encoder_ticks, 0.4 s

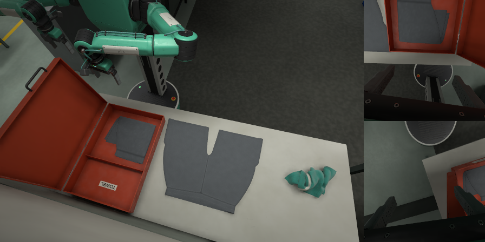R joints 100 43 -80 130 -74 98 -91, 401 -144 1247, 0 0 -100, 0 100 0, 110. L joints 107 52 -90 117 106 -97 66, 493 220 1263, 0 0 -100, 0 -100 0, 110. Torso joints 785. Base. Camera 871 794 1944, -40 -21 -89, -40 92 -4
3187,2534,1135,3529,1211,3160,1016,110,3266,2634,1023,3378,3248,945,2802,110,785,0,0,2048

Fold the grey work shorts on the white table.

3188,2530,1135,3529,1212,3160,1019,110,3266,2637,1024,3379,3248,945,2800,110,785,-5,44,2054
